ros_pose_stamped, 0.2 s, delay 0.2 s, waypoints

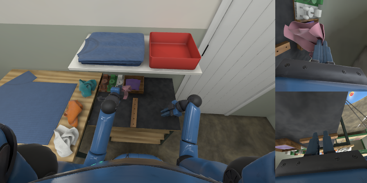R 430 -157 89, 0 60 -80, -100 0 0, 15. L 549 146 204, 89 -5 -46, 46 -2 89, 3. Head 3 54. Camera 103 4 794, 58 3 -81, 5 -100 0
right_pose: {position: {x: 0.4298, y: -0.1572, z: 0.0895}, orientation: {x: -0.670, y: 0.671, z: 0.225, w: 0.225}}
right_gripper: {position: 0.0154}
left_pose: {position: {x: 0.5493, y: 0.1461, z: 0.2045}, orientation: {x: 0.619, y: 0.588, z: 0.358, w: 0.379}}
left_gripper: {position: 0.0033}
head: {pan: 0.051, tilt: 0.950}

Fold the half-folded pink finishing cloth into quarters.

right_pose: {position: {x: 0.4297, y: -0.1574, z: 0.0895}, orientation: {x: -0.670, y: 0.672, z: 0.223, w: 0.225}}
left_pose: {position: {x: 0.5458, y: 0.1570, z: 0.1844}, orientation: {x: 0.632, y: 0.590, z: 0.343, w: 0.366}}
left_gripper: {position: 0.0000}
head: {pan: 0.053, tilt: 0.949}
